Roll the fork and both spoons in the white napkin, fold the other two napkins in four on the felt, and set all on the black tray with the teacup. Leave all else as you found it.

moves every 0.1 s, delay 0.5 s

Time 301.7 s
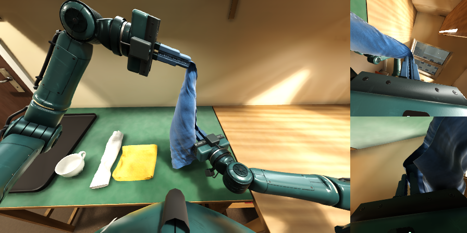C540 R524587331461511591408500461008e619575263 L511519319595531499531405505002e413557297 E500540

R516492496497483498500 L495502503490496501500
R516491496497483497500 L494502502490496501500
R515491495497484497500 L494503502490496501500
R514491495497486496500 L495503501490496501500
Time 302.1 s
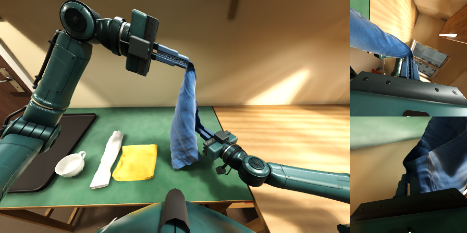C540 R529584330444514582417500444008e629562255 L509520320595532499532406515002e412557297 E500540

R514491495497487496500 L495503500489496502500
R514490495497487495500 L494503498488495502500
R514490494496487493500 L493503498487495502500
R513488493495488491500 L493503498486495502500
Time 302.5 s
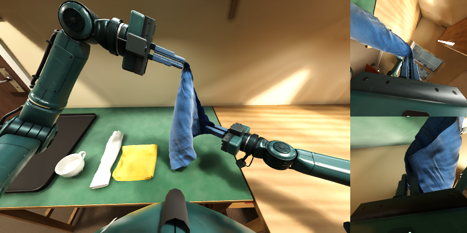C540 R536580328426520565434500425008e634551246 L507521321594534500532410531002e410557296 E500540

R513488493495489491500 L493503498486494502500
R513488493496489490500 L493503497486494502500
R513487492497489490500 L494503496487495502500e490497495
R512487492497490490500 L494503497488495501500
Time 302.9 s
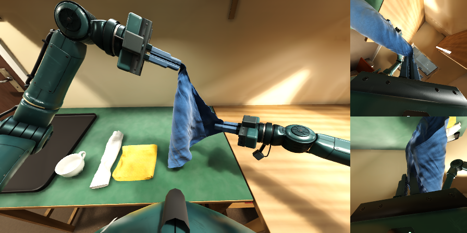C540 R543576326417528547451500413008e635544243 L505522321593536500532418548002e407556295 E500540

R511486493497491490500 L494504497488495502500
R509486494497492490500 L494505496489495502500
R509486493498493490500 L495505496490494502500
R508486492498493490500 L495505496490494503500
